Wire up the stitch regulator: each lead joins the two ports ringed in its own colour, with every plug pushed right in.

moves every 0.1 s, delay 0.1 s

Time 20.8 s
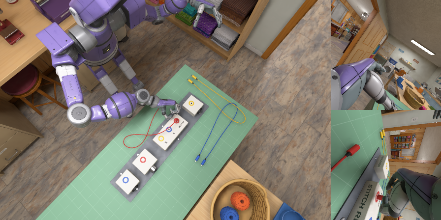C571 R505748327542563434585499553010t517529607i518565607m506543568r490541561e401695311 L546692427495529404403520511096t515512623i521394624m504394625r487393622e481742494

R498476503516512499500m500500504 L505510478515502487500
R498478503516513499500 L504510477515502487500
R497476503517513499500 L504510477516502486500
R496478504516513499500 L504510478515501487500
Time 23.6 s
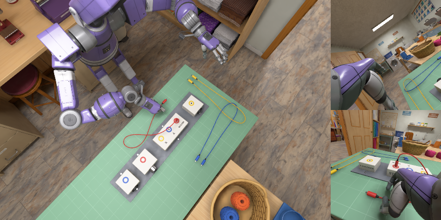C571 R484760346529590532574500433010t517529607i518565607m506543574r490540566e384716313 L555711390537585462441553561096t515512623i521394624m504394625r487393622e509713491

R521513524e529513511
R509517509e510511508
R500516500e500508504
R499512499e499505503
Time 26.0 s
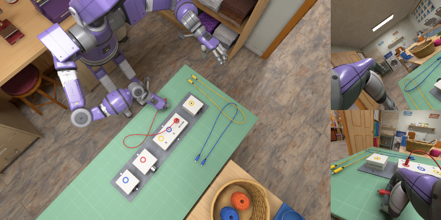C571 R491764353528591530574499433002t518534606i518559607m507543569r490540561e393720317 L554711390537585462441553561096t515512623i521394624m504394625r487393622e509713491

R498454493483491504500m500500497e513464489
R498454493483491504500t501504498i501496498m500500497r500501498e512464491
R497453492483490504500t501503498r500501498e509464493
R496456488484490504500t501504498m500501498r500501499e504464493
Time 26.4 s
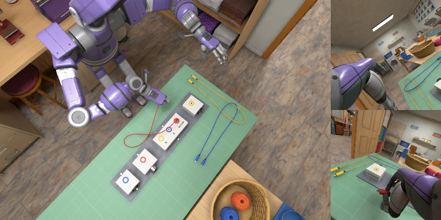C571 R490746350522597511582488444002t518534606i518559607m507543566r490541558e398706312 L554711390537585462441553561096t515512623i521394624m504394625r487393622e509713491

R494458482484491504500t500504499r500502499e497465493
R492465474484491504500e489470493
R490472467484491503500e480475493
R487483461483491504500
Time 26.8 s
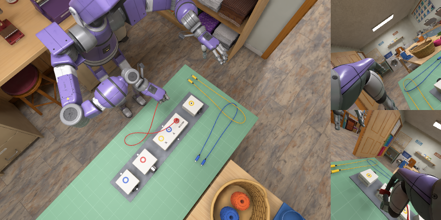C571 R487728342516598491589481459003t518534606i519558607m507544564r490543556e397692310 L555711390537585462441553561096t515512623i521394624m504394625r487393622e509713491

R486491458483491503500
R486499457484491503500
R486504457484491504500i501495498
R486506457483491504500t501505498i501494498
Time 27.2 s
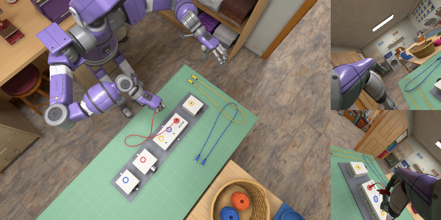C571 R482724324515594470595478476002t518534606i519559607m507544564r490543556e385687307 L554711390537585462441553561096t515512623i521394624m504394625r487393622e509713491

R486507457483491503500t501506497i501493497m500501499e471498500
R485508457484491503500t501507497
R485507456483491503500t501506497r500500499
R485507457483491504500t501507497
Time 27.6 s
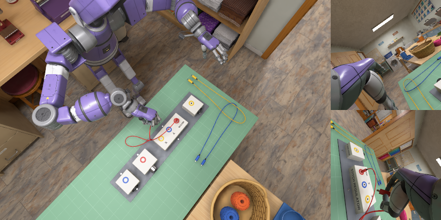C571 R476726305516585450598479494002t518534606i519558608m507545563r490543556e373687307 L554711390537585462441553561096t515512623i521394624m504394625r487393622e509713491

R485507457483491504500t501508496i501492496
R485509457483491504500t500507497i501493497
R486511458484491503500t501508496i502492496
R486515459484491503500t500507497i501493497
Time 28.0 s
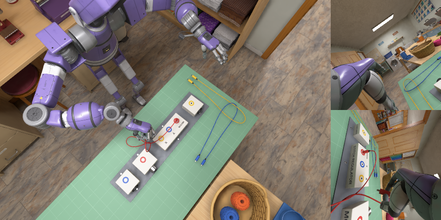C571 R471729287519572433598485512002t518534606i518558608m507545563r490543555e364688308 L554711390537585462441553561096t515512623i521394624m504394625r487393622e508713491

R487521461483491503500i502492496e488505503
R489529468483491503500t501507497i501493496e494510502
R493536478483491503500t501504498i501496497e496521503
R496535488486492503500i500496498
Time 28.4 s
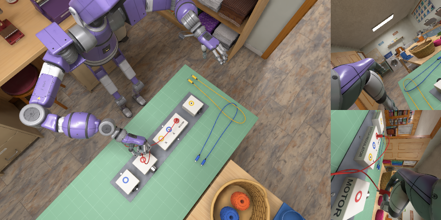C571 R466736270526555421596493527002t518534606i519558608m507545563r490543555e359691309 L554711390537585462441553561096t515512623i521394624m504394625r487393622e509713491

R499519496r500500501
Rt500504498
R500499500500500500500m500499501
R500499500
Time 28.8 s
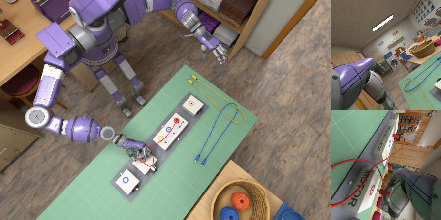C571 R465745267530546417594500534003t518534606i518558608m507545563r490543556e359697310 L554711390537585462441553561096t515512623i521394624m504394625r487393622e509713491

hold
R500501500499500500500
R500504499496500497500
R499507497494501494500
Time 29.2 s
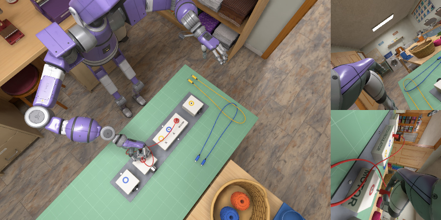C571 R465745267531546416594500534002t518534606i518558608m507544564r490543556e358697310 L554711390537585462441553561096t515512623i521394624m504394625r487393622e509713491

R499507498495501495500
R499504499
R500503500
R500504500
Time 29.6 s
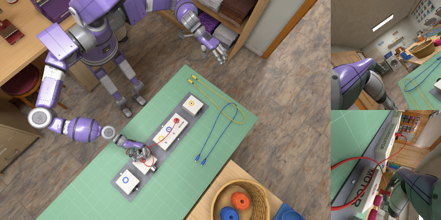C571 R465747266532539414594497534002t518534606i518558608m507544564r490543556e357704312 L554711390537585462441553561096t515512623i521394624m504394625r487393622e509713491

R500504500
R500503500
R500503500
R500504500
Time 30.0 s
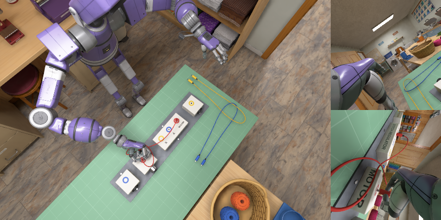C571 R465749266532538414594497534002t518534606i518558608m507544564r490543556e357705312 L554711390537585462441553561096t515512623i521394624m504394625r487393622e509713491

hold
Rt501504499
Rt502505498i501494497
Rt502506498i501493496m500501499
Rt502509496i502491495
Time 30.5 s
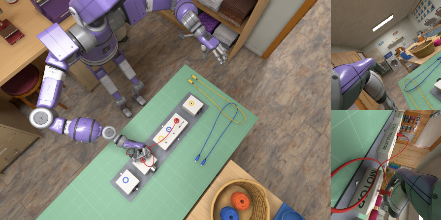C571 R465749266532538414594496534002t518534606i518558608m507544564r490543556e358705312 L554711390537585462441553561096t515512623i521394624m504394625r487393622e509713491

R500504500501500496500t502516492i503485491m500500501
R500506499503500492500t504522487i505480486
R500509499504499490500m500499500
R500510500504499490500t504523486i504479485m500500499
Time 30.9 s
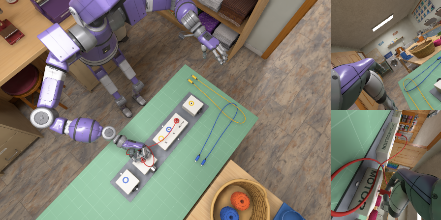C571 R465750266534538414594491533001t517535606i519557607m507545564r490543556e357708313 L554711390537585462441553561096t515512623i521394624m504394625r487393622e509713491

R500512501503500493500i505480486
R501514501502500496500r500500499
R501513500
R500513500
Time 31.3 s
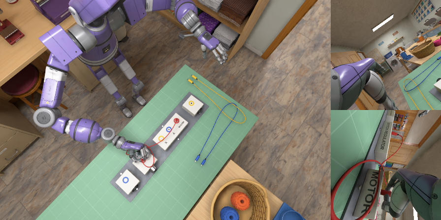C571 R465752266539538416592480533001t515535606i519557607m507545563r490543556e355715316 L554711390537585462441553561096t515512623i521394624m504394625r487393622e508713491

hold
hold
R501512500
hold
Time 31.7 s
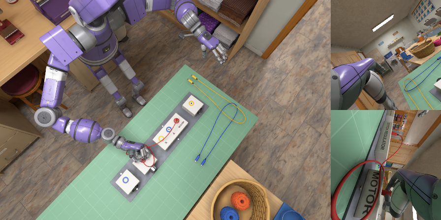C571 R465752266539537416592479533000t514536605i518557607m507545563r490543555e355716317 L554711390537585462441553561096t515512623i521394624m504394625r487393622e508713491

R501511500t506520488i504480487
R502506500500500503500t506516491i504484490m500501499
R501502500500499507500t505511495i502487494r500501499
R501500500500499510500t505507497i501492496
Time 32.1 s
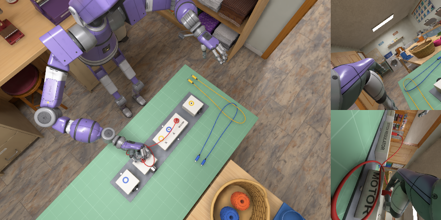C571 R465752266538538416592480533000t513536605i518557607m507545563r490543555e355715316 L554711390537585462441553561096t515512623i521394624m504394625r487393622e508713491

R501500500500500511500t504505498i500494498
R501499500500500512500t502504499i496495497r500500501
R500497499501500512500t503503499i500496498m500499501r500499501
R500497499500500508500t502503499i500497498m500499502r500499502
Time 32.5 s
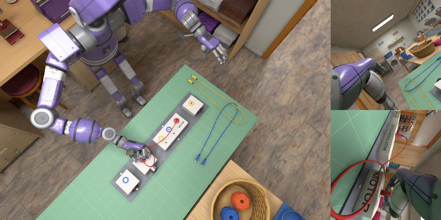C571 R465752267533543416594494534002t515534606i519557608m507546562r490544555e358706312 L554711390537585462441553561096t515512623i521394624m504394625r487393622e509713491

R500498499500500503500t501502499m500499503r500498503
Ri500497499m500499504r500499503
Rm500499504r500499504
Rt500502499i501498499m500499504r500499503
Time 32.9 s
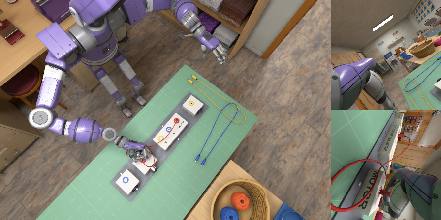C571 R465751266530545416594500534003t517534607i518558608m507544565r490542558e359701311 L554711390537585462441553561096t515512623i521394624m504394625r487393622e509713491

Rr500499503 Li499500500m500507500r500502500
Rm500500502 Li497500500m500533494r500520501
Ri500497499 Li495500500m501556473r501552487
Li495500500m502552456r502563458
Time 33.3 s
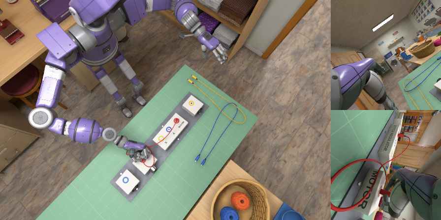C571 R465751266530545416594500534003t517533607i519558608m507543569r490541561e359701311 L554711390537585462441553561096t515512623i520394624m504404625r487398622e509713491

Lm502529460r502544447
Lm501509477r502516459
Lm501503492r501502485
Lm500501494r500500494
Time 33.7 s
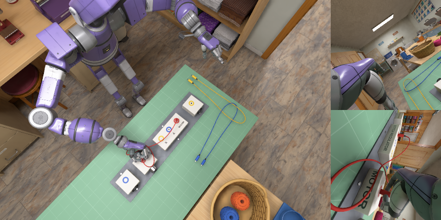C571 R465751266530545416594500534003t517533607i518558608m507543570r490541562e359701311 L554711390537585462441553561072t515512623i515395624m506456580r490460572e509713491

Ri500498499 Lt500499501i500506502m500500496
R500500500t500501500i500499500 Lt500493502i500513502r500499497
Rt500499500i500501500 Lt500488501i500516498
R500501501501500501500i500501500 Lt500487501i500512496
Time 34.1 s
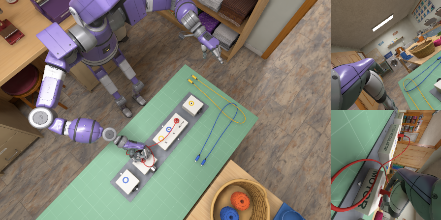C571 R465751266530545416594500534003t517533607i518558608m507543570r490541562e359701311 L554711390537585462441553561067t515511623i515400625m506457575r490460566e509713491

R499501501502500501500t500498500i500502500 Lt500490500i500509489
R498500505505500502500t500497500i500502500 Li500511484
R497498510509500503500t500495500i500504499 Lt500498498i501511487
R494491519513500505500t500498500i499505500m500500501r500500501 Lt500495493i501510492
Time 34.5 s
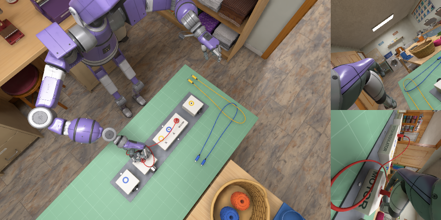C571 R464751267529548417594500534006t518531607i518561608m507543570r490541562e359700310 L554711390537585462441553561044t515497625i515418615m506457575r490460566e509713491

R490483528517500505500i499503500m500500503r500499502e493464498 Lt501490486i502510499
R490472525516504500500m500500503r500499503 Lt500489483i501511500
R494462516514509494500m500500503 Lt501490487i501505500
R497457508513512490500r500500502 Lt501491494i501504500
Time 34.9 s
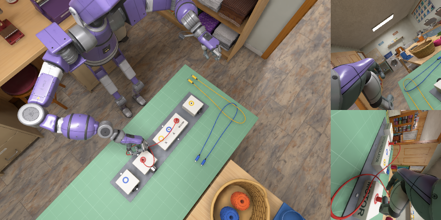C571 R461745277526565428595498532010t518529607i517565608m507543572r490540564e356688310 L555711390537585462441553561028t516487613i517431608m506457575r490460566e509713491

R498455505512513489500 Lt501490498i500502500
R498456505511513489500r500500501
R498457505511512489500 Lt500494498i501508496m500500498r500500498
R498469504507508492500 Lt500499500i500500499m500499500r500501500
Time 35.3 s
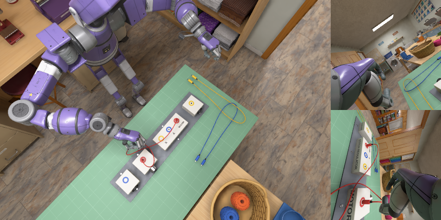C571 R460728280524573436597480513010t518529607i517565608m507543573r490540566e351685311 L554711390537585462441553561015t517476606i518435608m506457574r490460566e509713491

R499486501503504496500 Lt501498500i500499500m500500501r500500501
Lt501498501m500500501r500500501
Lt501492497i501508497m500500498r500499499
Lt500499500i500499500m500500499r500500499
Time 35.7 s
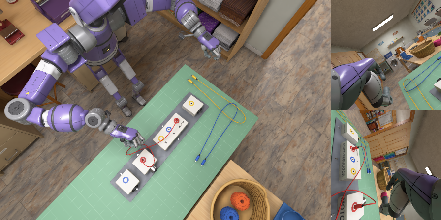C571 R459720281524576439596472504010t518529607i517565608m507543574r490540566e350683312 L554711390537585462441553561011t517472606i518436607m506457575r490460566e509713491

Li500498501r500500501 B500501496
Li499495502m500500501r500500501 B500503487
Lt500501501m500500501 B501506475
B501510463
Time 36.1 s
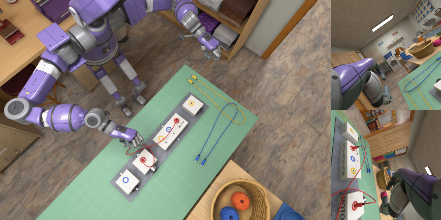C571 R457720280524575439596472503010t518529607i517565608m507543574r490540566e349683313 L554711388537585462442553561010t517471606i518436607m506457573r490460566e510713490

B501512453
B502514444
B503516436
B503519428
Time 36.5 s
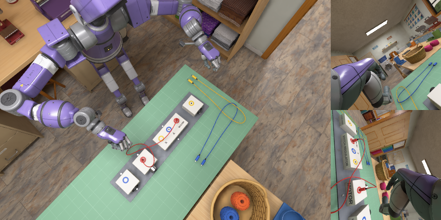C571 R442720277516575436596472491010t518529607i517565608m507543574r490540566e338683323 L552711372531585457450553568010t518471607i518435608m506457574r490460566e520713478

B503520423
B503521419
B503520418
B503520417
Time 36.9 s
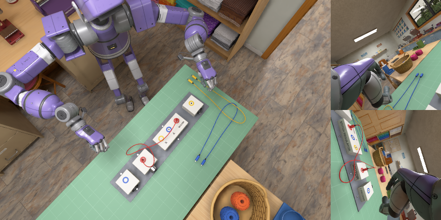C571 R415720277502575434591472470010t518529607i517565608m507543574r490540566e323683344 L543711345521585452466553578010t518471607i518435608m506457574r490460566e535713456

B503520418
B503520422
B503519427
B503518432
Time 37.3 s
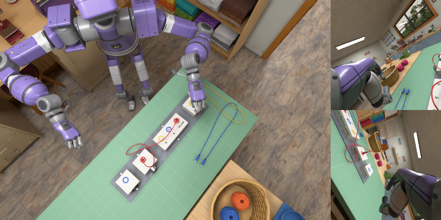C571 R386720282486575436582472450010t518529607i517565608m507543574r490540566e313683369 L526711319510585448485553584010t518471607i518435608m506457574r490460566e545713429

B502515439
B501512449
B501510459
B501508469
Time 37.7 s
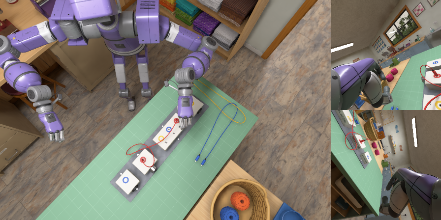C571 R366720291475575439572472436010t518529607i517565608m507543574r490540566e309683390 L510711303500585447500553585010t518471607i518435608m506457574r490460566e548713407

B501505481
hold
hold
hold
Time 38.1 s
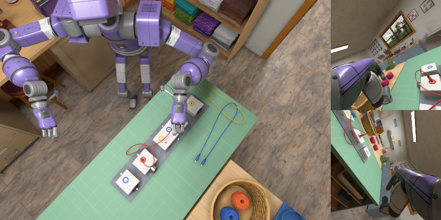C571 R359720295471575441567472431010t518529607i517565608m507543574r490540566e308683397 L504711297497585447505553585010t518471607i518435608m506457574r490460566e548713399

hold
hold
hold
hold
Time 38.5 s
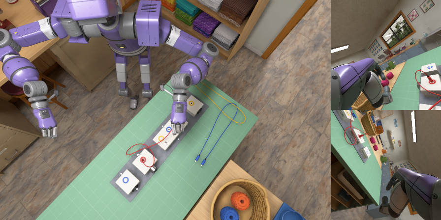C571 R359720295471575441567472432010t518529607i517565608m507543574r490540566e308683397 L504711298497585447505553585010t518471607i518435608m506457574r490460566e548713400

R494497504500505494500 L516505491502495505500
R488494508499510488500 L533510482505489510500
R484493511499512484500 L542509475506486512500
R484493510499512484500 L541504475506486511500
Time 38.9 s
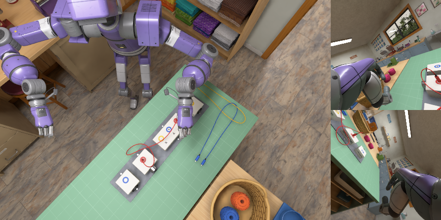C571 R356718297475578443557465426010t518529607i517565608m507543574r490540566e307684399 L512714293494587450492549587010t518471607i518435608m506457574r490460566e547714399

R484493510499513485500 L540503474506486511500
R484493510499513485500 L541505474506485512500
R485493510499512485500 L539513478506485511500
R484494511499512484500 L537523482506485511500
